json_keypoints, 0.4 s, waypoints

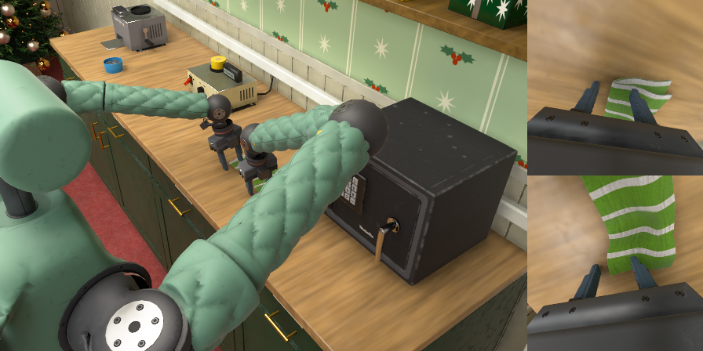R 796 206 18, 16 9 -98, 93 -35 12, 54. L 839 367 18, 10 -15 -98, 98 -13 12, 54. Camera -107 -620 983, 60 53 -60, 66 -75 -1
{"right": {"points": [776.8, 195.6, 136.6, 760.9, 218.8, 14.1, 830.2, 193.1, 22.8]}, "left": {"points": [826.5, 384.9, 135.8, 875.2, 361.9, 22.4, 802.4, 371.1, 13.4]}}

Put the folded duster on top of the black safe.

{"right": {"points": [775.4, 195.9, 134.3, 782.4, 210.6, 13.2, 824.5, 195.0, 22.4]}, "left": {"points": [826.0, 384.1, 134.0, 870.2, 362.2, 22.2, 825.6, 367.9, 12.9]}}
